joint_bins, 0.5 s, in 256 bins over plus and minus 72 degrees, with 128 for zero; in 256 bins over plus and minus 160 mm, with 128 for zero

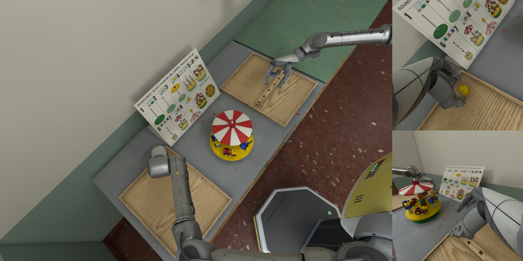R joints 25 75 -36 105 124 -36 -12, 568 -309 174, -15 64 -75, 89 42 17, 29, tips 13 20 134, 17 81 136, 7 47 80, -11 43 71. L joints 48 45 -59 76 57 -41 16, 764 273 49, 0 0 -100, -90 44 0, 46, tips 13 -19 134, 26 -81 136, 7 -82 135, -10 -43 71. Torso joints 822. Base. Camera 340 355 1013, 38 -27 -89, -75 -65 -13

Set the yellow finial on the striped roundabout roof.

128 128 128 128 128 128 128 69 128 128 128 128 128 128 128 128 128 128 128 128 127 125 125 123 126 133 129 70 129 124 128 128 135 128 128 134 128 128 128 128 129 128 128 128
